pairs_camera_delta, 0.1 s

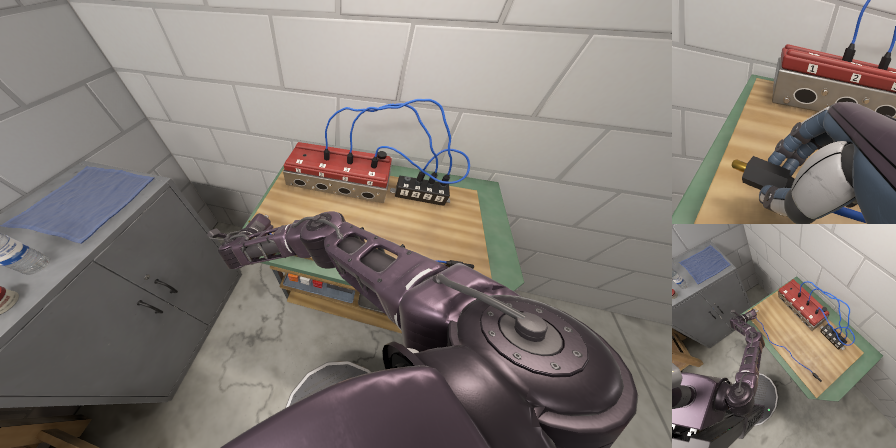R -260 6 737, -32 12 94, 52 -80 28, 16, tips 13 25 104, 20 53 105, 5 54 105, -8 34 49, -18 33 44. Base. Head -25 52. Camera 644, 0 -61 -79

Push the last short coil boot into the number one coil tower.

position x=+0 y=-9 z=-11 rotation rx=+0.9 ry=-1.7 rz=-3.1 grip=-15 thumb thumb_x=+0 thumb_y=+13 thumb_z=-4 index index_x=-1 index_y=-7 index_z=-2 middle middle_x=+0 middle_y=-7 middle_z=-3 ring ring_x=-1 ring_y=+1 ring_z=-1 little little_x=+0 little_y=+1 little_z=-1 | base forward=+0 left=+0 turn_left=+0.0
